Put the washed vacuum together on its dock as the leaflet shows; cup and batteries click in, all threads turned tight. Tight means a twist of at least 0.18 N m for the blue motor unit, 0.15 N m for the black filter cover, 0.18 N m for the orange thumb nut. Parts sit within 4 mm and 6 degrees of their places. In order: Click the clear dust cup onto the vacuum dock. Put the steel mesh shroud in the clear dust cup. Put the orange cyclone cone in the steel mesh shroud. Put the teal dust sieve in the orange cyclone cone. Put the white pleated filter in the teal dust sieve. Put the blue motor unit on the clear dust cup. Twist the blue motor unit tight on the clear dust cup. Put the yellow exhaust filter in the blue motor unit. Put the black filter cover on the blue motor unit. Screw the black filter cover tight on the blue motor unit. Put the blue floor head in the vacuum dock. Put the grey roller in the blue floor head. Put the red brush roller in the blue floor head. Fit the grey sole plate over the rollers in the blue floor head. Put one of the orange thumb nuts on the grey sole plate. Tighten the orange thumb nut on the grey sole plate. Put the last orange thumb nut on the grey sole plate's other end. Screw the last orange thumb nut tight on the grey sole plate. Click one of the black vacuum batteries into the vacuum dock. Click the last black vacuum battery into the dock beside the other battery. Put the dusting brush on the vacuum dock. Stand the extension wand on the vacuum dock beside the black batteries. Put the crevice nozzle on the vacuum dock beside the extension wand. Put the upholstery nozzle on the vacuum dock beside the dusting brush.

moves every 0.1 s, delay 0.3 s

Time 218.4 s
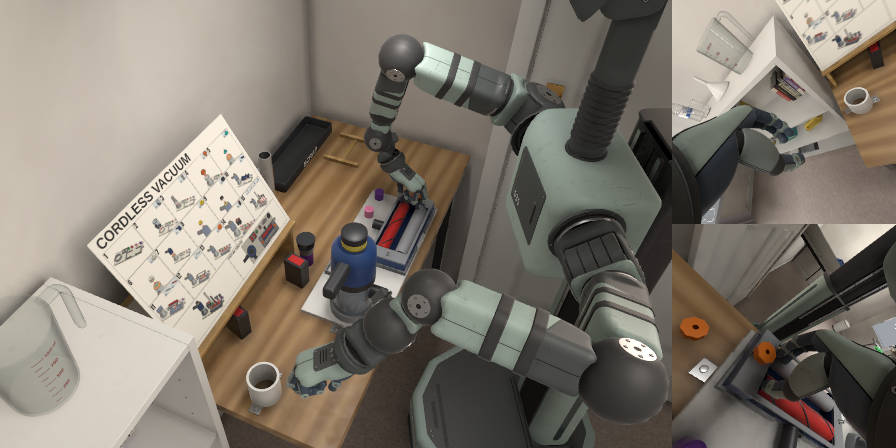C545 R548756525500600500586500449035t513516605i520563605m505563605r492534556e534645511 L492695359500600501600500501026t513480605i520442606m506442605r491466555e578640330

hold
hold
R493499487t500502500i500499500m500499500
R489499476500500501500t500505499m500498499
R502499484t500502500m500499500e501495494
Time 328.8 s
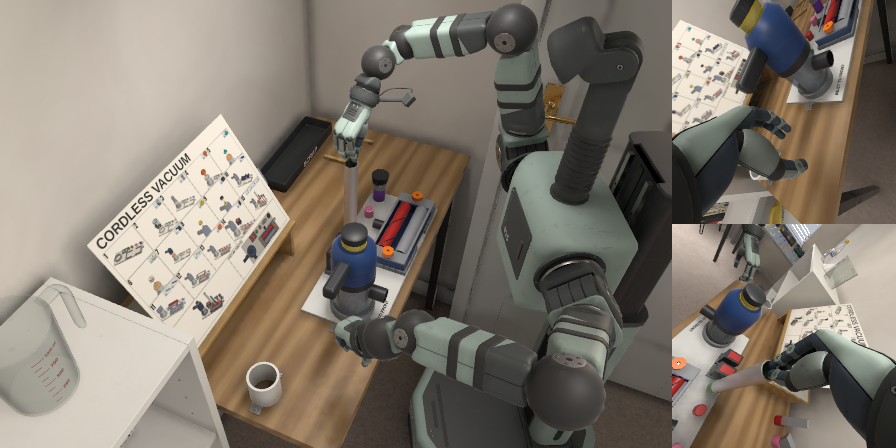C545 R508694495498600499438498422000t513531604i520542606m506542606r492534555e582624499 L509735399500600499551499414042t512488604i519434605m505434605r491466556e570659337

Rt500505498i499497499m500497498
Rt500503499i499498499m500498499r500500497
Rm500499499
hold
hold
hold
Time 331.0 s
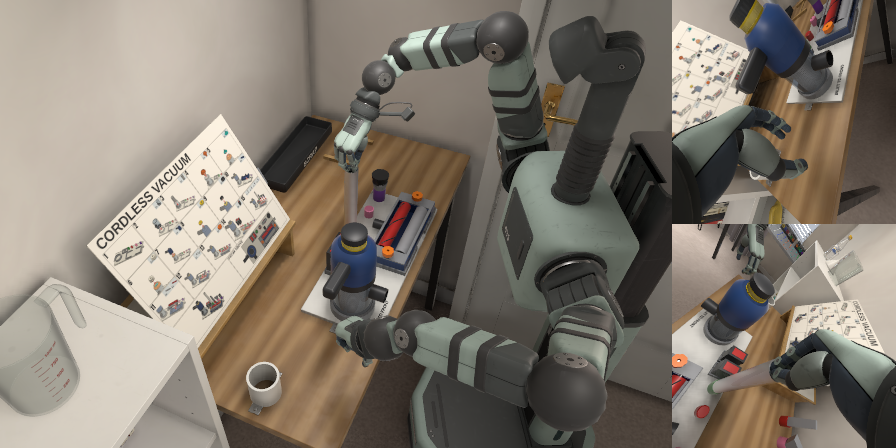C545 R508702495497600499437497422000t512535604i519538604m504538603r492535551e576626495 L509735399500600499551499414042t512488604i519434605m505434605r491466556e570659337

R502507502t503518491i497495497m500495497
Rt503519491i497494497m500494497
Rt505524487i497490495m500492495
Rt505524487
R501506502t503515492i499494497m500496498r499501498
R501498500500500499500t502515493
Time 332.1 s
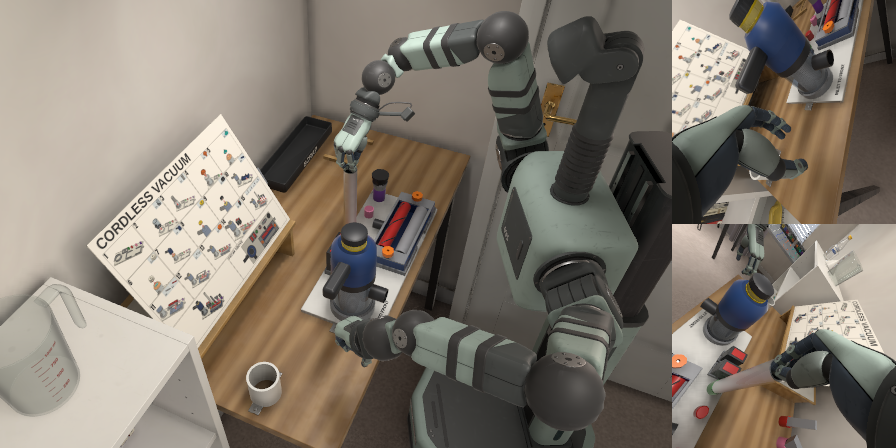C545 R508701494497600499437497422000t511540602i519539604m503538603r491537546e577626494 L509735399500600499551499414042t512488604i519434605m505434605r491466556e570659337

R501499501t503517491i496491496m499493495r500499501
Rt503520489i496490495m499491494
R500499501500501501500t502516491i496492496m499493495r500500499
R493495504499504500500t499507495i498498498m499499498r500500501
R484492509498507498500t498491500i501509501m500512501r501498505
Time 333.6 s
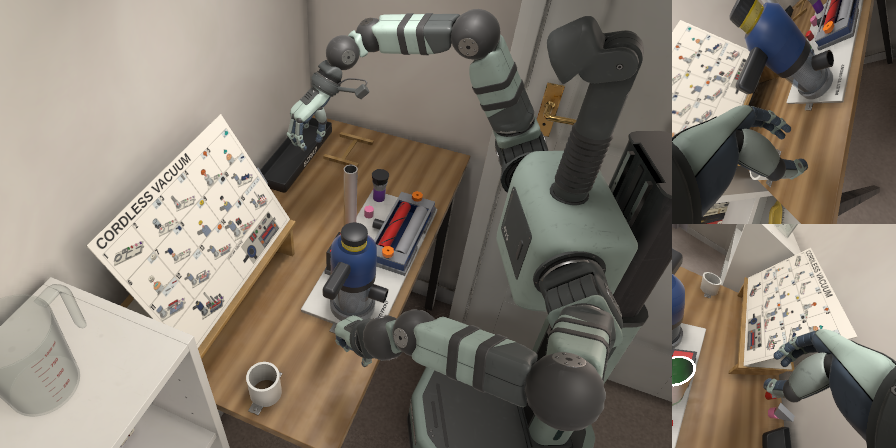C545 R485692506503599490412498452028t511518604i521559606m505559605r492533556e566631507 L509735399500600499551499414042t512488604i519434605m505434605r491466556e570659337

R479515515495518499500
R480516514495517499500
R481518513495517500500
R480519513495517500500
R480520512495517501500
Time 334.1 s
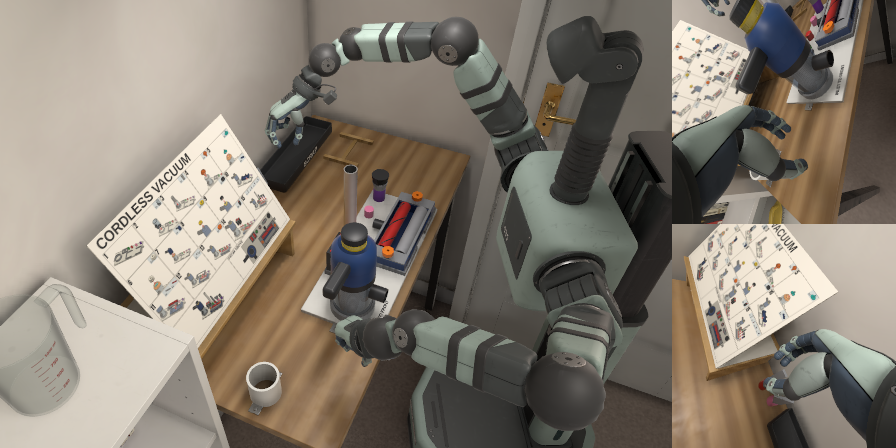C545 R470699516501598478401498488027t513520604i520559605m506559605r492533556e558637511 L509735399500600499551499414042t512488604i519434605m505434605r491466556e570659337

R479522512495518501500
R479523512495518501500
R479525511495517502500
R479527511495516502500
R480528510496516502500
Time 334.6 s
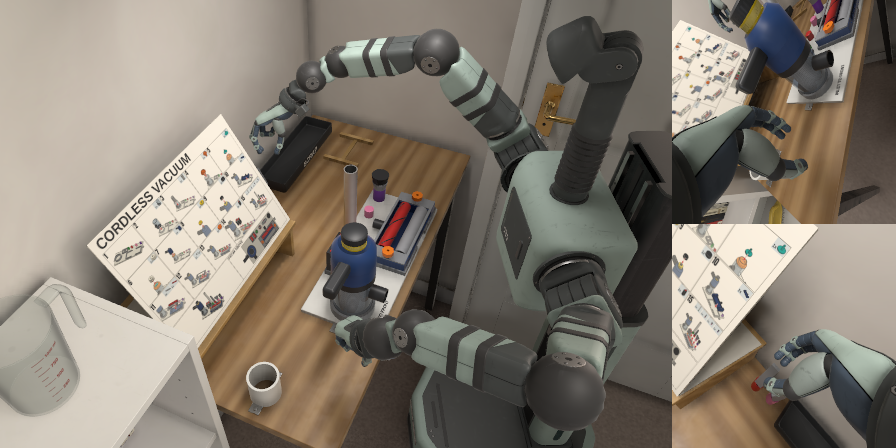C545 R458710522493595469402499520027t513520604i520559605m506559605r492533556e550644513 L509735399500600499551499414042t512488604i519434605m505434605r491466556e570659337

R485526508497513502500
R491522504498509502500
R496512502
hold
R501499499500500500500
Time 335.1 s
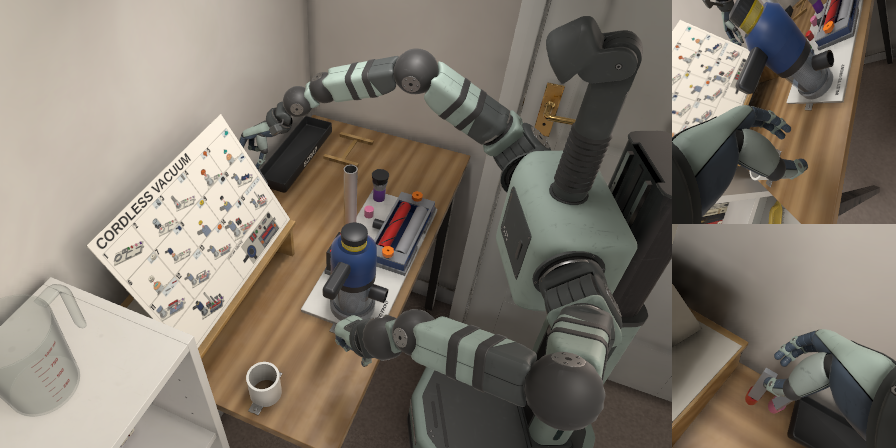C545 R447724527481592465411500546027t513520604i520559605m506559605r492533556e542655514 L509735399500600499551499414042t512488604i519434605m505434605r491466556e570659337

hold
hold
R501501500500497500500
R501504500499495500500t500501500i500498500m500498500
R501509500499494501500t500503500
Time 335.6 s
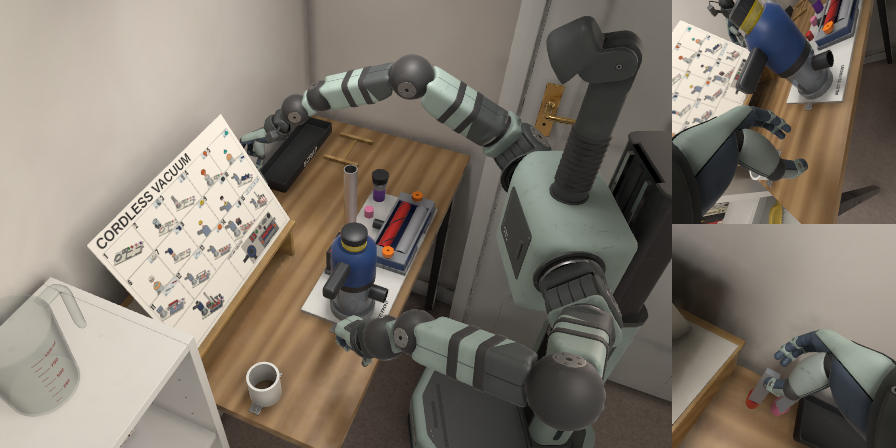C545 R445728528478591465414499552027t513520604i520559605m506559605r492533556e540657514 L509735399500600499551499414042t512488604i519434605m505434605r491466556e570659337

R501514499499493501500t501508498i499496499m500496498r500501498
R501517499t500499500i500499500m500499500r500501500
R501516500500498500500t500499500
R501509500r500500501
hold
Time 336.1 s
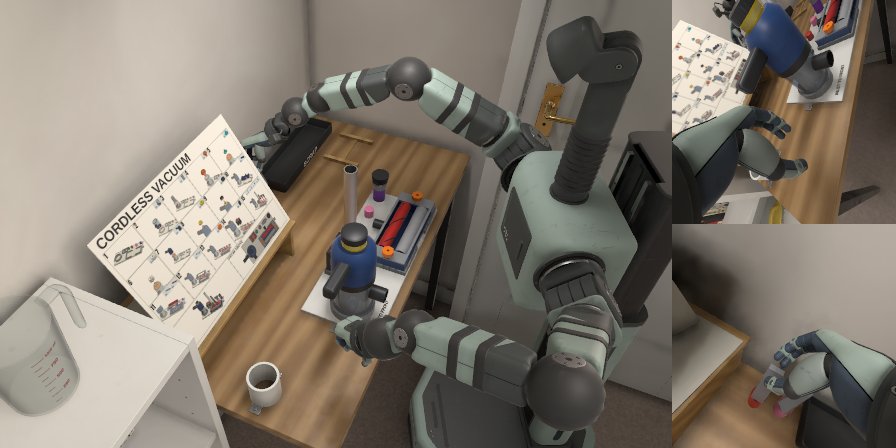C545 R445732527481591462410499544022t513523604i520557605m506557605r492534555e539661517 L509735399500600499551499414042t512488604i519434605m505434605r491466556e570659337

hold
Rt500501500i500498500m500498500
Rt500504500i500495500m500495500
Rm500495500
Rt500504500i500495500m500494500
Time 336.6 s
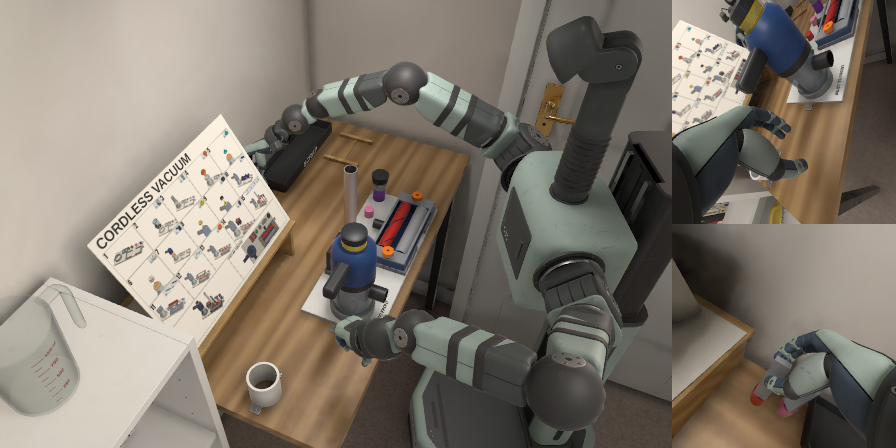C545 R445737527482591462409499542023t513522604i520557605m506557605r492534556e538664518 L509735399500600499551499414042t512488604i519434605m505434605r491466556e570659337

Rt500503501i500495500m500494500
Rt500503501i500495500m500494500
Rt500504500i500494500m500494500
Rt500501500i500494500m500499500
Rt500503499i499497500m499498499
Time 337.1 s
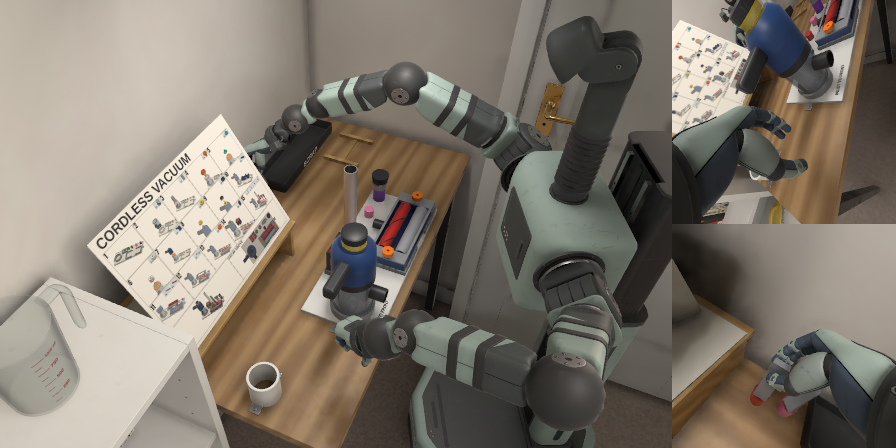C545 R445737527482591462409499542011t513526605i520550606m506549606r492534556e538664517 L509735399500600499551499414042t512488604i519434605m505434605r491466556e570659337

Rt500510497i499497498m499496497r500500499
Rt501516495i498496497m499492496r500500497
Rt502519494i498493497m499491496
Rt502518494i498493497
Rr500500498
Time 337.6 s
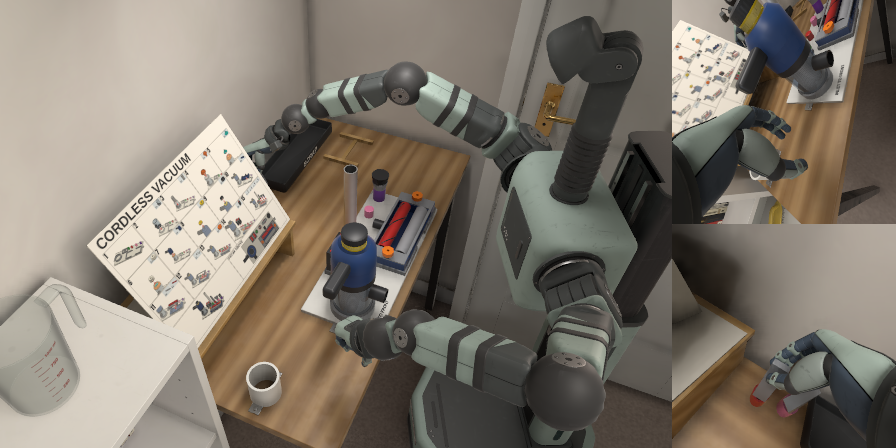C545 R445737527482591462409499542007t512527605i520546606m505547606r492534555e538664517 L509735399500600499551499414042t512488604i519434605m505434605r491466556e570659337

Ri498492497r500500498
Rr500500498
hold
Rr500500498
hold
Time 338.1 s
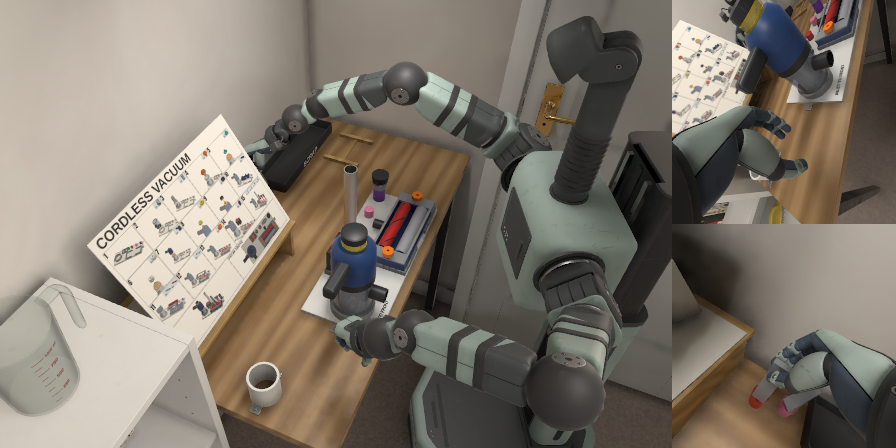C545 R445737527482591462409499542006t513528605i519547605m504547606r492534551e538664517 L509735399500600499551499414042t512488604i519434605m505434605r491466556e570659337

hold
R501500499t501517494r500501498
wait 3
R505490497r500501499
R511481493
R522476485
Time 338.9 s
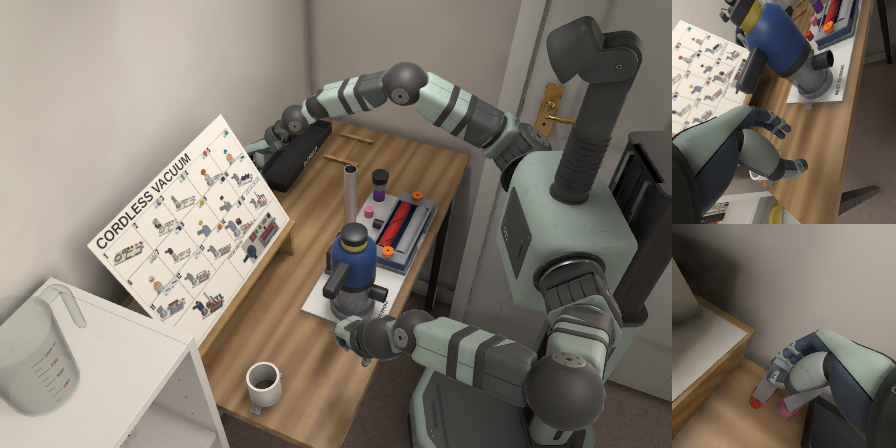C545 R445737527482591462409499542006t513528605i519547605m504547606r492535548e538664517 L509735399500600499551499414042t512488604i519434605m505434605r491466556e570659337

R533477477e519464477
R541480473
R546485474
R549488479t500516494
R552490485
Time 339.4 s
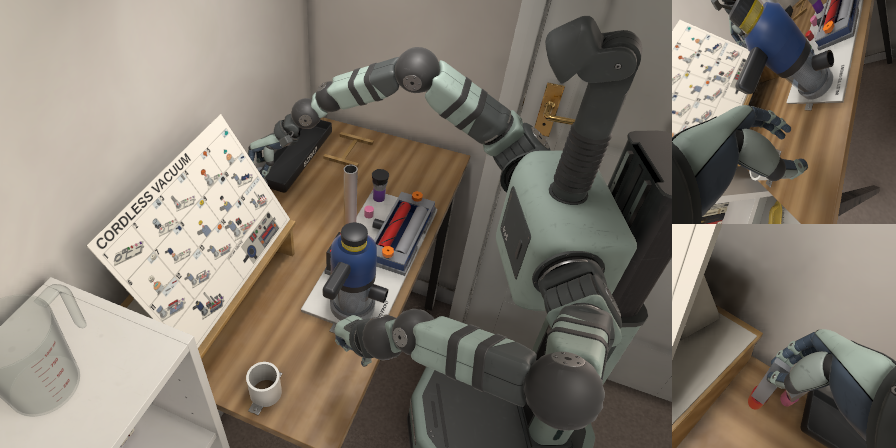C545 R451730522482591462409499542006t512528605i519547606m504547606r492536547e544651511 L509735399500600499551499414042t512488604i519434605m505434605r491466556e570659337

R554491492500499499500
R555493498
R555497501
R555500501
R552503496e525489495
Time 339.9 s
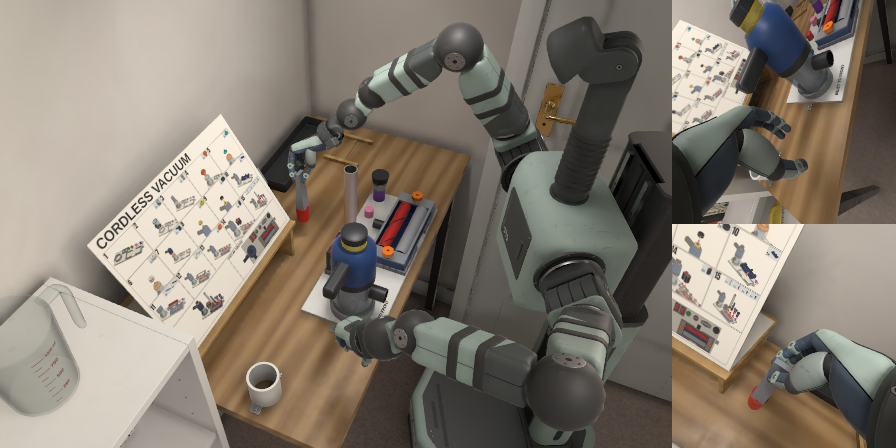C545 R480722511481591462409499542006t512528605i519547605m504547606r492536547e562633502 L509735399500600499551499414042t512488604i519434605m505434605r491466556e570659337

R546507491e514494484
R533511490e500500480
R520512492e491504485
R510509496e492504492
Re496502498
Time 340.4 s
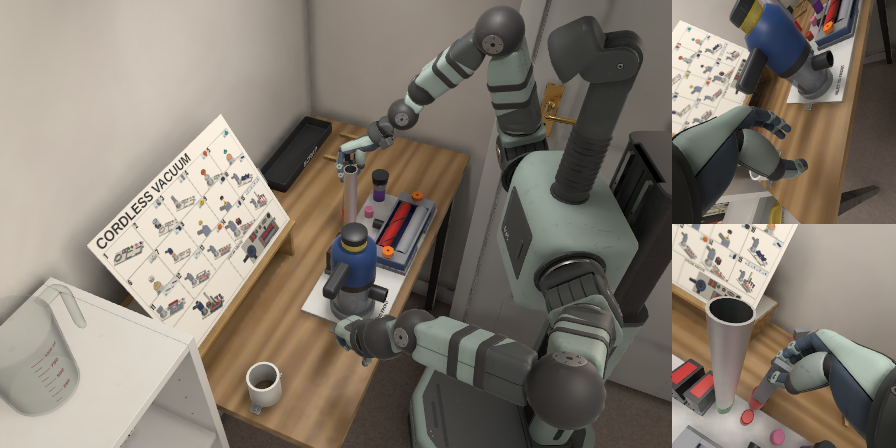C545 R508723509482591462409499542006t512528605i519547605m504547606r492536547e577626499 L509735399500600499551499414042t512488604i519434605m505434605r491466556e570659337

hold
hold
R499500501500498501500
R497500502501496502500
R498501502
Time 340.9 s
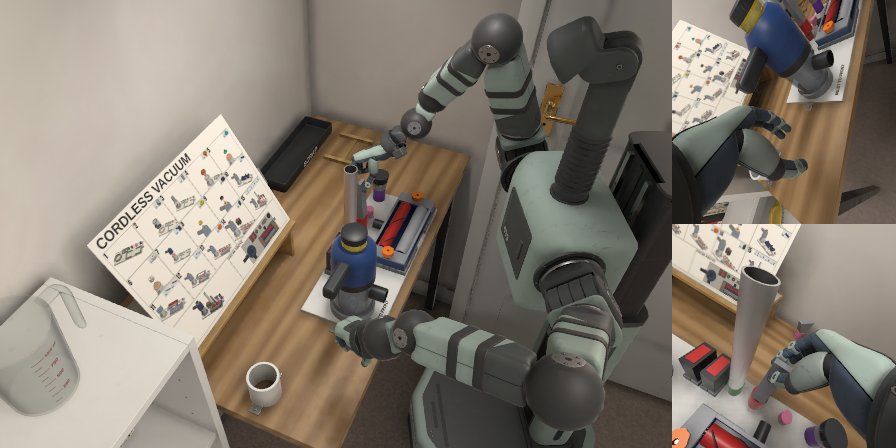C545 R513727507482591462409499542006t512528605i519547605m504547606r492536547e575627495 L509735399500600499551499414042t512488604i519434605m505434605r491466556e570659337

R500502501
R501503500
R501505500
R501506500
R501506501
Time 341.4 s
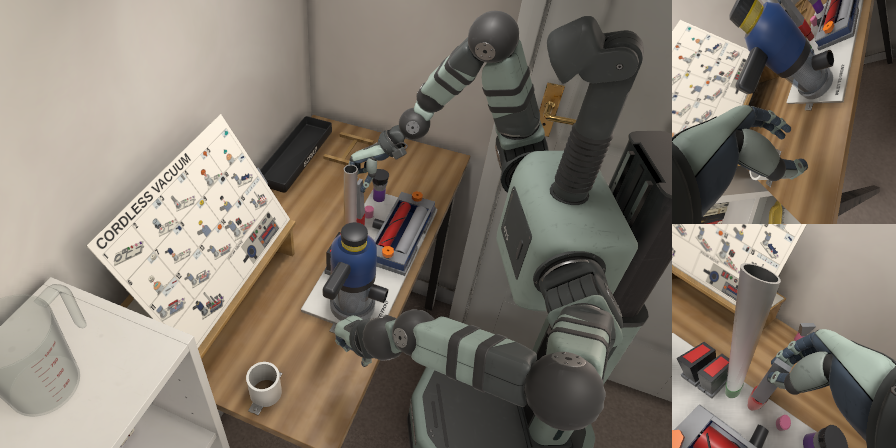C545 R512727507482591462408498538006t512528605i519547605m504547606r492536547e573627497 L509735399500600499551499414042t512488604i519434605m505434605r491466556e570659337

hold
R502503500t499516495
hold
hold
R502510501t499517493i499491496m500491495
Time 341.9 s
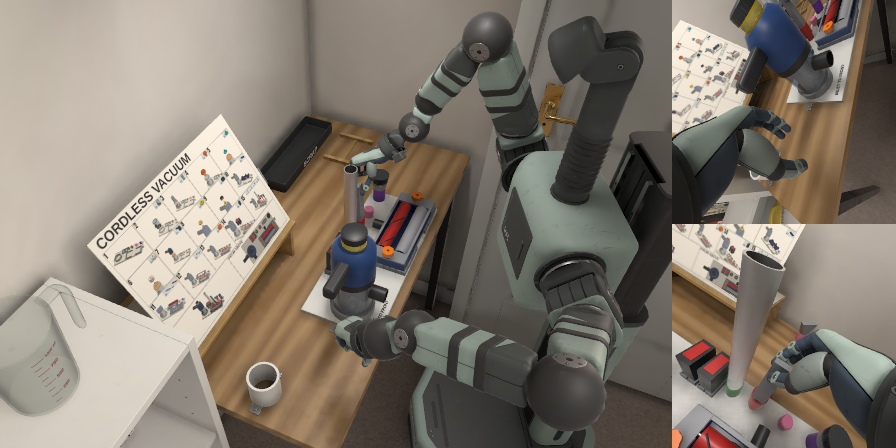C545 R512729507482591462408497538006t512528605i519547605m504547606r492536547e571628499 L509735399500600499551499414042t512488604i519434605m505434605r491466556e570659337

R502518501t500518493m500490495
R502522501t500519493
R502522501
R502515501
Rt503521493
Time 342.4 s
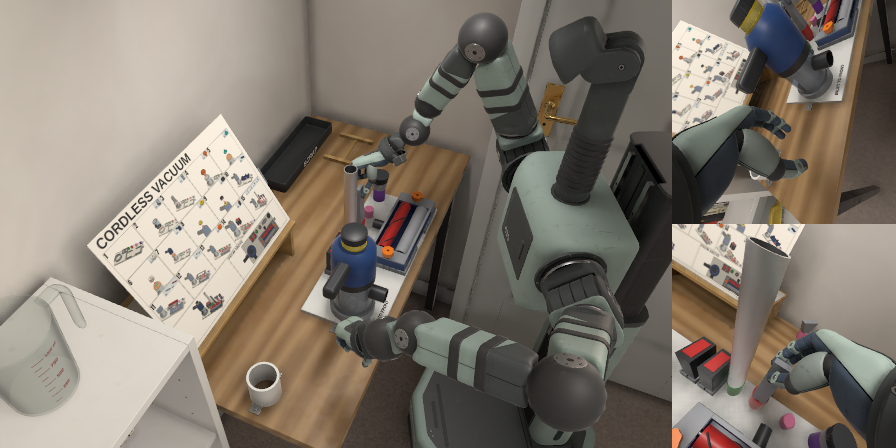C545 R513732507481591462408497538006t512528605i519546605m504546605r492536547e568629501 L509735399500600499551499414042t512488604i519434605m505434605r491466556e570659337

hold
hold
R502502500
R501499500500500500500t501516495i499493498m500492497
R501499500t500505499i500498500m500497499
